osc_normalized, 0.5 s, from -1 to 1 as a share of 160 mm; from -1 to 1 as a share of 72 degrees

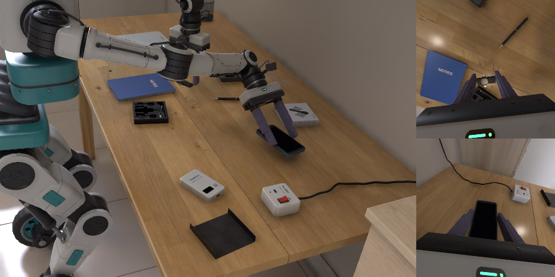R 656 -408 56, 17 -78 -60, -98 -22 0, 71. L 495 -38 92, 1 0 -100, 56 -83 0, 55. Base. Camera -44 -1381 817, 35 75 -55, 92 -38 7

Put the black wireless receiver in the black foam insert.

[0.004, -0.010, -0.206, 0.002, -0.002, -0.013, 0.01, -0.440, -0.151, -0.001, 0.003, 0.003, -0.791, 0.30, 0.000, 0.000, 0.000]
